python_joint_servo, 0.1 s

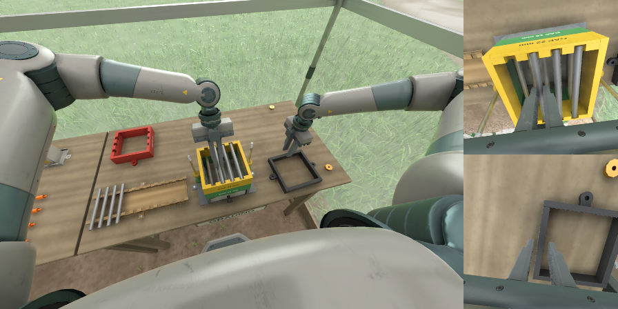R joints 97 65 -123 119 -102 65 -37, 478 -386 57, 0 -1 -100, -100 -5 0, 28. L joints 97 9 -107 103 -66 73 -94, 432 -47 156, -34 0 -94, 0 -100 0, 11. Torso joints 763. Base. Camera 125 -20 657, 55 -14 -82, -25 -97 0
right.servo_j([1.691, 1.132, -2.151, 2.080, -1.774, 1.140, -0.641])
right.gripper.move(0.028)
left.servo_j([1.685, 0.165, -1.866, 1.799, -1.159, 1.279, -1.638])
left.gripper.move(0.011)
torso.move(0.763)
base.move(0.000, 0.000, 0.000)

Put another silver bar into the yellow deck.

left.servo_j([1.684, 0.164, -1.867, 1.797, -1.159, 1.280, -1.640])
left.gripper.move(0.021)
